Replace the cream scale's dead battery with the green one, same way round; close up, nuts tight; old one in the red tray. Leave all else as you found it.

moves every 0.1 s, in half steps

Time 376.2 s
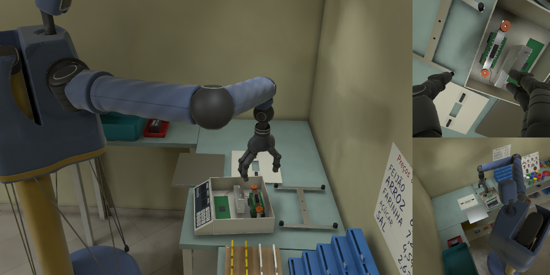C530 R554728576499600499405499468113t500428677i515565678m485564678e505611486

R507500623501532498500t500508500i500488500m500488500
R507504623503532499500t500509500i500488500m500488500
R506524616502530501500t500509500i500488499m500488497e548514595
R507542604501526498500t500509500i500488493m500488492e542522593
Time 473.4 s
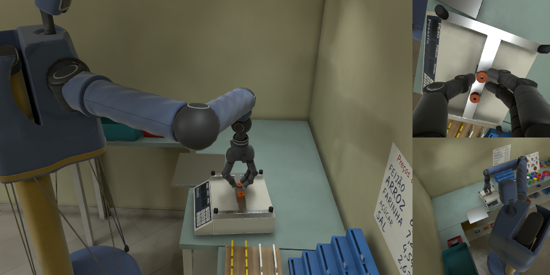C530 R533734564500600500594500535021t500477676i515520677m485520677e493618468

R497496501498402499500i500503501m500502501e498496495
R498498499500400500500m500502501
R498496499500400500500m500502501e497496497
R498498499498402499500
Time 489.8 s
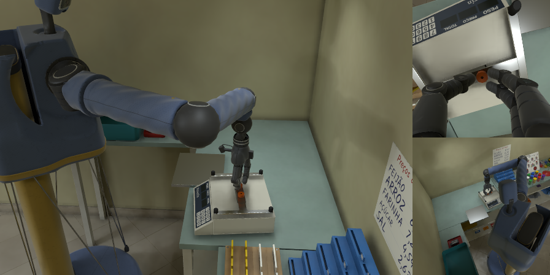C530 R533734564500600500527500596023t500476676i515522678m485521678e493617469

R497502501500402500500t500499501e501498503
R500502500500414500500
R499502502501450498500m500501500
R497502501
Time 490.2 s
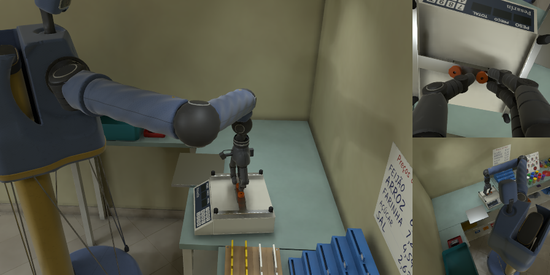C530 R533735564500600500479500598024t500476677i515522678m485522678e493616469

R497500501500498500500
hold
hold
R496498500498502499500t500502500i500499500m500498500
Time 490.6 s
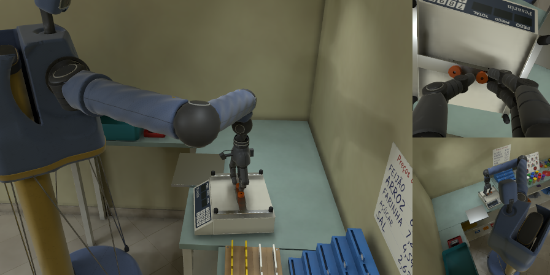C530 R533735564500600500478500598024t500476677i515522678m485523678e493617469

R496498500498504499500t500505500i500496500m500495500
R496496500500508500500t500505500
R497496501502510501500t500504500i500496500m500496500
R497498501500512500500t500504498i500498499m500498499
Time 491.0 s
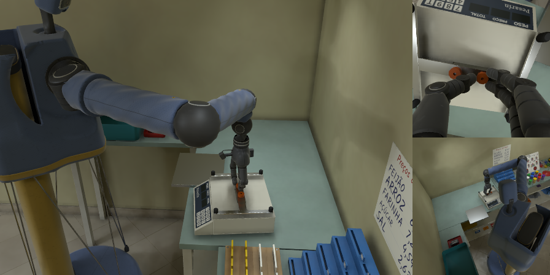C530 R533735563500600500484500599017t500479677i515519678m485519678e493617469

R497498501500512500500t500510495i500494497m500493497
R497498503500516500500t500516493i500489496m500489495
R497496503500520500500
R497496503501530498500t500516494i500489496m500490496
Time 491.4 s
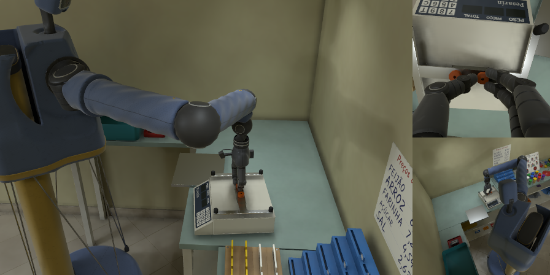C530 R533735563500600500497500600013t500481676i515517677m485516676e494617469

R497496503501540498500m500490497e498500499
R497494503500546500500
R497496503500544500500
R498496504500530500500
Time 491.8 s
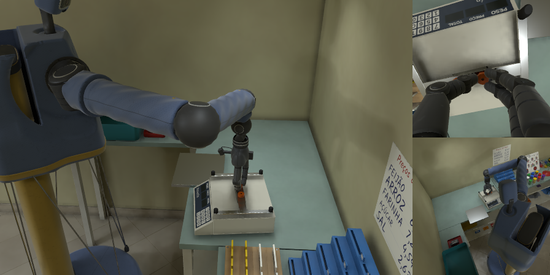C530 R532735563500600499528501596011t500483675i515516676m485517677e494617469

hold
Ri500492497m500488496
hold
Rt500511496i500494498m500491497
Rt500504499i500498499m500497499
Rt500499500i500501500m500501500
R499496502t500498500i500502500m500502500
Rt500497499i500504500m500503500
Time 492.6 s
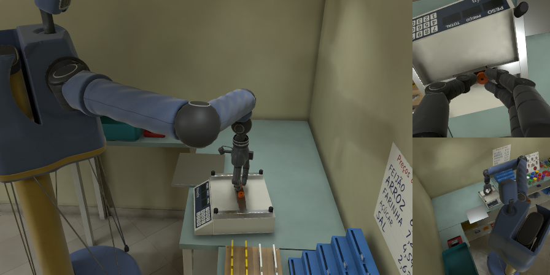C530 R533735564500600499530501595015t500480676i515517677m485518677e494617469

Rt500497499i500504500m500505500
Rt500487500i500515501m500512500
Rt500480501i500522501m500520501
Rt500481501i500520501m500519501
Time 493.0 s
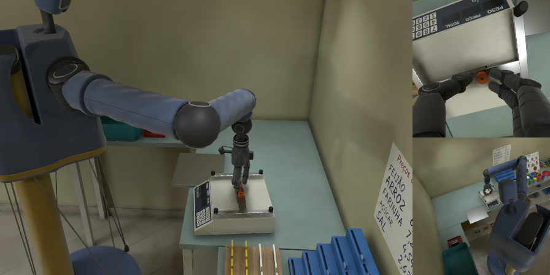C530 R533735564500600500530501595040t500468676i515530678m485530678e494617469

hold
hold
Rt500495500
hold
Rt500495500
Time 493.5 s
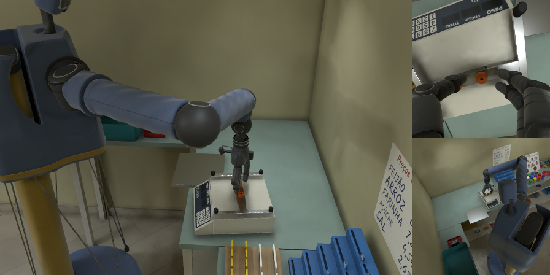C530 R533735564500600500530500595061t500458676i515542678m485542678e494617469

Rt500494501
hold
R498492499t500494501
R496478498t500494501
R496458498500498500500t500494501
R495434498500492500500t500498500
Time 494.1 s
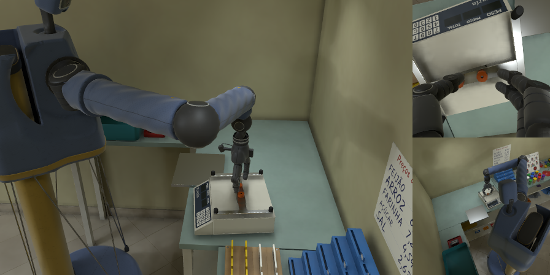C530 R533731564500600500530500595067t500453677i515542678m485542678e493616468

R491418496500482500500t500502499e483478484
R479426489500460500500t500504499e475480476
R468446479498442499500
R465470476498436499500
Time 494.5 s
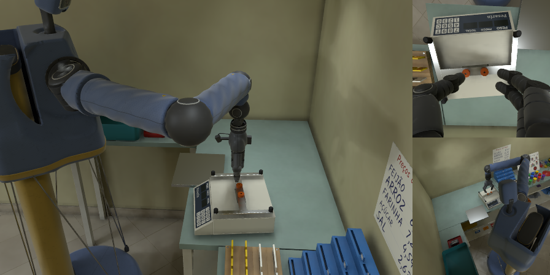C530 R529717561500600500504500600064t500455676i515542678m485542678e488613463

R467488477497440501500
R472498484499448502500e478494480
R479498489499458502500e484488486
R487496494500476500500e490494493
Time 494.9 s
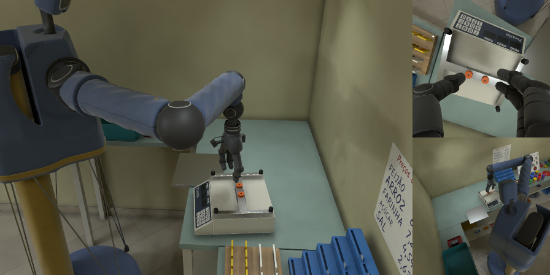C530 R524715557500600500465500594064t500456676i515542678m485542678e483612459

R492498499
hold
R497496501500500500500
hold
hold
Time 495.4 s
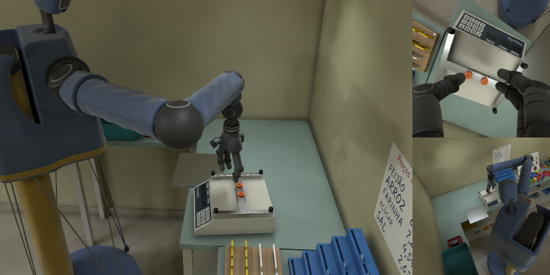C530 R523715556500600500462500592064t500456676i515542678m485542678e483612459

B497502498
B492506495
B485510491
B479515487
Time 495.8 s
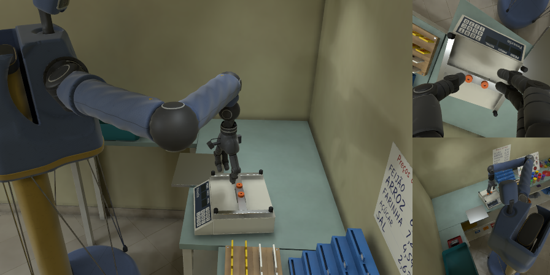C530 R519716554500600500463500593064t500456676i515542678m485542678e477612457

B473519484
B468523480
B463526477
B459530473
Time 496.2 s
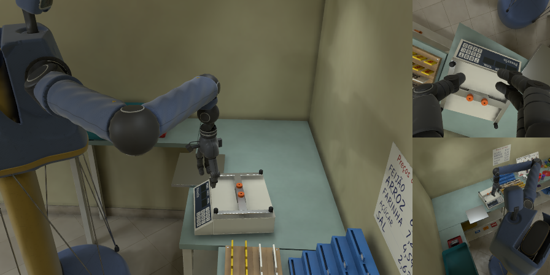C530 R499715547500600500468500595064t500456676i515542678m485542678e452612452

B454534471
B450537468
B447539466
B445540465
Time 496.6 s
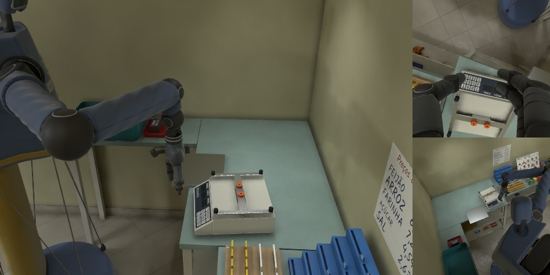C530 R468715538500600500477500597064t500456676i515542678m485542678e413612448

B443542464
B441544462
B440545461
B441544462
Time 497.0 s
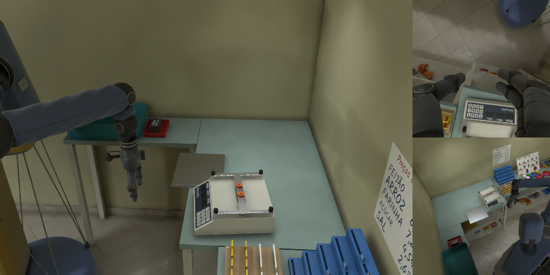C530 R430715531500600500488500599064t500456676i515542678m485542678e365612447

B442543463
B443542464
B445541465
B447539466
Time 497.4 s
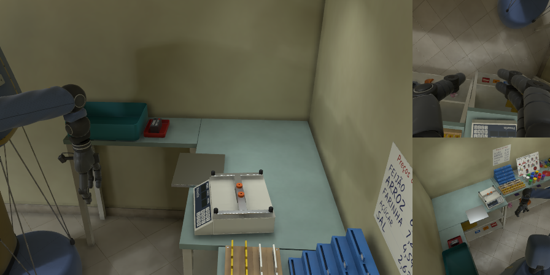C530 R392715528500600500499500600064t500456676i515542678m485542678e319612452

B449537467
B453534470
B457531473
B462528476
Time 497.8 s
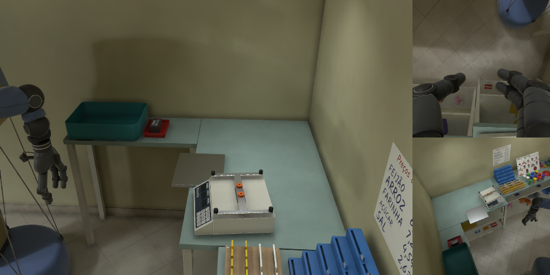C530 R360715528500600500508500600064t500456676i515542678m485542678e281612459

B467524479
B473520482
B478516486
B484511490
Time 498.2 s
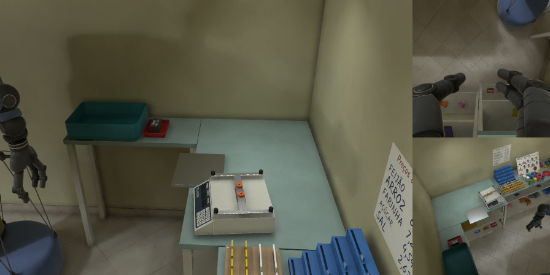C530 R342715530500600500513500599064t500456676i515542678m485542678e258612466

B490506494
hold
hold
hold
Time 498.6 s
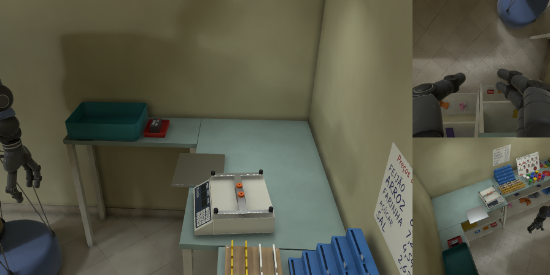C530 R338716530500600500514500599064t500456676i515542678m485542678e253612467

hold
hold
R524494530501488494500t500495500i500505500m500505499
R556496557499474487500t500487500i500513500m500513499
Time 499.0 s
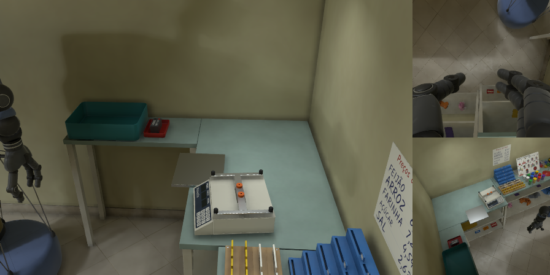C530 R340715532502600501511499599065t500455676i515543678m485543678e255611467

R577496578500464480500m500512500
R584496587505456474500e544490515
R586494588508448462500
R585496585510444452500
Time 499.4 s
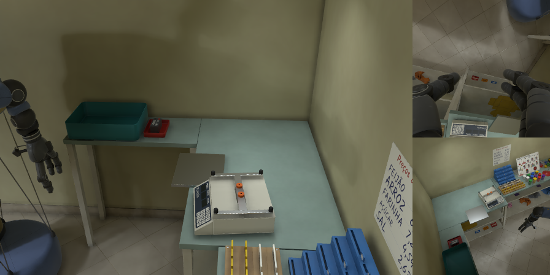C530 R358715550519598506480498598089t500443676i515554678m485555678e266608471

R581496584511444446500i500501500
R585496585508444442500
R589496587501448442500e488536493
R588498589495452441500
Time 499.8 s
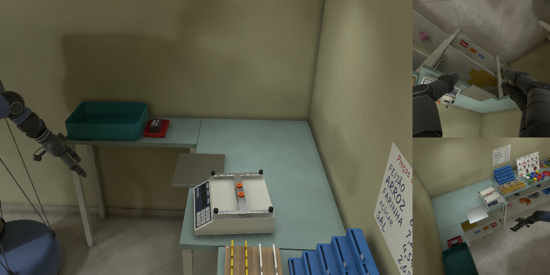C530 R376715569547585524443508582089t500443676i515555678m485555678e266615470

R588496589492458444500
R588498589488462447500
R589498587485468445500e559540519
R589498591483472444500e571544527
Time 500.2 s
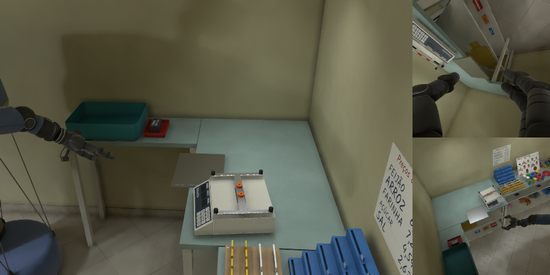C530 R396715588568565534431539561089t500443676i515555678m485555678e277621474

R588498589480480445500e583550534
R587500590478484447500
R589500591476488450500e601562558
R589500591474494454500e607564569
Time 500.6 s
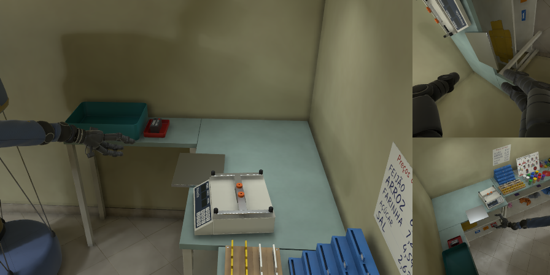C530 R415715607583544536444570544089t500443676i515555678m485555678e298631484

R587500590474500456500e611566581
R584504587474504456500e613570595
R578514580473510462500e607572604
R571530573472514468500e604578616
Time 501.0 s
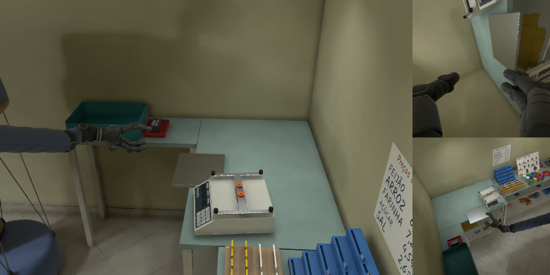C530 R434716625593524528468590529089t500443676i515555678m485555678e321643504

R564546563473518473500e597578623
R555568548475522478500e587580630
R545590537475526482500
R532594523478524490500
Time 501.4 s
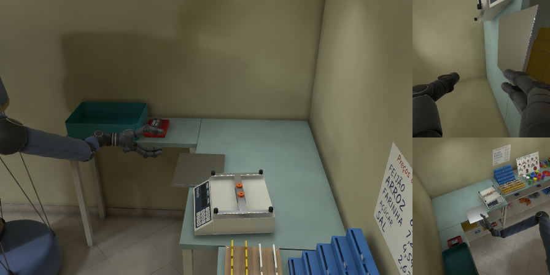C530 R446729635599513511486598514089t500443676i515555678m485555678e338659530

R519594511480522496500
R514582504484520497500e508590571
R509572504487516499500e499586558
R506560501489514500500
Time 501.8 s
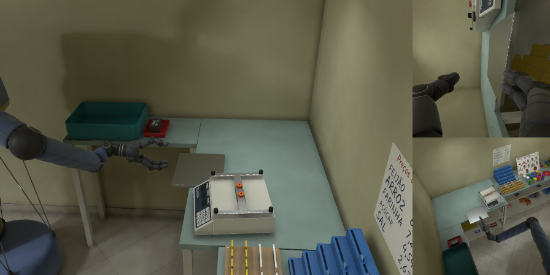C530 R450747636599511497489599504089t500443676i515555678m485555678e342675546

R504542502492510499500
R501522503
hold
hold
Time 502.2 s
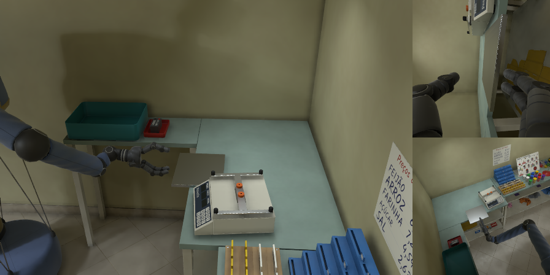C530 R451753636599510492490599501089t500443676i515555678m485555678e342680551

hold
hold
hold
R497498501
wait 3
Rt500517500i500509500m500510500
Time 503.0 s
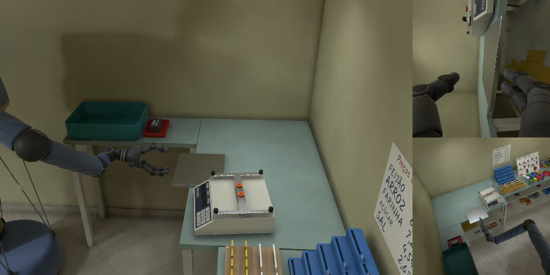C530 R451753636599510492490599501089t500443676i515555678m485555678e342680551

Rt500530502
Rt500538495
Rt500541487i500503500
Rt500539483
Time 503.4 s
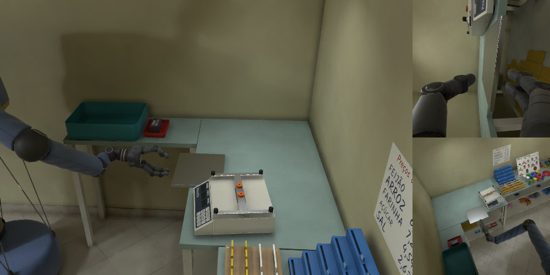C530 R451753636599510492490599501058t500483672i515564678m485564678e342680551

Rt500532485
Rt500520490
hold
hold
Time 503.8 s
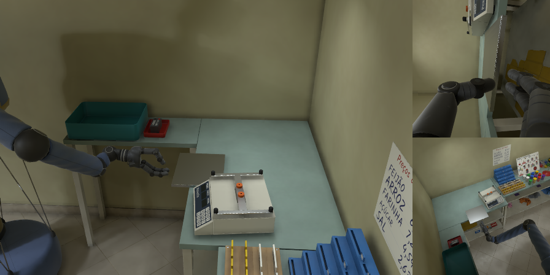C530 R451753636599510492490599501027t500515657i515564678m485564678e342680551

hold
R521502503499502497500
R543504501
R555504500
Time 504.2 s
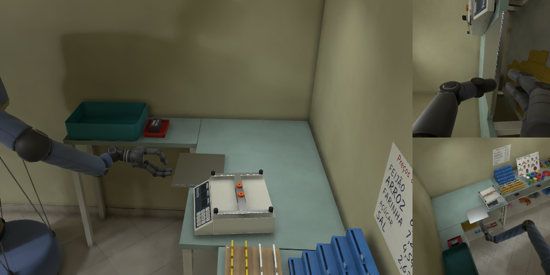C530 R456754636599509491491600501025t500516656i515564678m485565678e342681553

R556500496
R557498494500500500500t500501498
R557496494t500502497
R554496497t500501497
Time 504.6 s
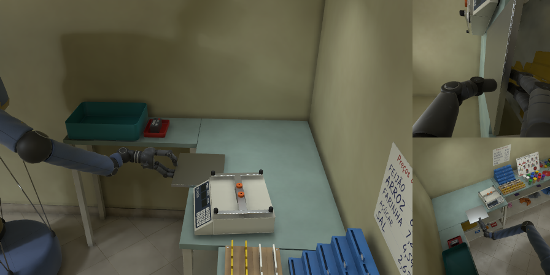C530 R468755635599509491492600501024t500517654i515564678m485565678e342684555

R547496497t500500499
R538496497t500500499e505506513
R529496498t500501497
R516496498t500501496
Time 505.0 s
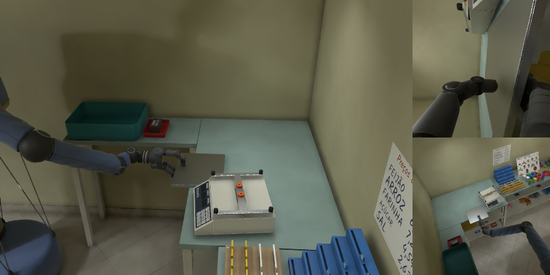C530 R477755634599509491491600501024t500518652i515564678m485565678e343684558

hold
hold
hold
R498496504t500500501i500488500m500490500
